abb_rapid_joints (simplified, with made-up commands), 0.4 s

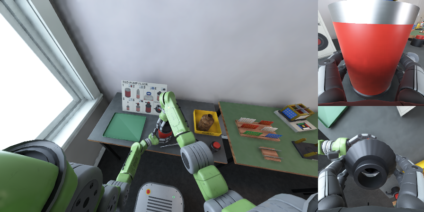R joints -27 7 67 27 135 125 -161, 527 30 187, 0 -1 -100, 81 -59 1, 108, tips 20 -63 148, 18 60 147, -18 61 147, -18 -62 147. L joints 1 -5 2 67 121 -56 -15, 526 30 57, 71 -69 -13, -70 -71 0, 103, tips 18 60 148, 18 -59 147, -18 -59 147, -18 60 147. Torso joints 771. Base. Camera 111 13 855, 65 10 -75, 16 -99 0
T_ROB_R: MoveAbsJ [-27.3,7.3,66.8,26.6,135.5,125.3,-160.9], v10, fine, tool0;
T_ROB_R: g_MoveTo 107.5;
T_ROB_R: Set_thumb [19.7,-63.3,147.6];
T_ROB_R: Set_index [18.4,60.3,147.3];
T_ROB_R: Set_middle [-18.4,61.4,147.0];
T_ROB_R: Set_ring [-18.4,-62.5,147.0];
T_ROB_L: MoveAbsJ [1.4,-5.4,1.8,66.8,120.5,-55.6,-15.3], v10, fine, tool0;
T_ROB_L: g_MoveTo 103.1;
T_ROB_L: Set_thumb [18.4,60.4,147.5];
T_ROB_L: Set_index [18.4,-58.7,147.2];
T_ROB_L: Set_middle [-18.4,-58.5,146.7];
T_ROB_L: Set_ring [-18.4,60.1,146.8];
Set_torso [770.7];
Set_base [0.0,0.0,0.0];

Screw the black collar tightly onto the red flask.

T_ROB_R: MoveAbsJ [-27.2,7.0,65.8,27.3,136.4,124.0,-160.0], v20, fine, tool0;
T_ROB_R: g_MoveTo 92.9;
T_ROB_R: Set_thumb [18.7,-22.1,147.1];
T_ROB_R: Set_index [20.4,1.3,138.3];
T_ROB_R: Set_middle [-16.4,-0.6,138.0];
T_ROB_R: Set_ring [-16.4,0.5,138.0];
T_ROB_L: MoveAbsJ [1.4,-5.3,1.8,66.8,120.6,-55.7,-15.2], v10, fine, tool0;
T_ROB_L: g_MoveTo 88.1;
T_ROB_L: Set_thumb [18.4,21.1,145.8];
T_ROB_L: Set_index [18.4,3.3,134.2];
T_ROB_L: Set_middle [-19.4,1.6,134.8];
T_ROB_L: Set_ring [-18.4,-0.9,135.9];
Set_base [-0.1,0.1,0.0];
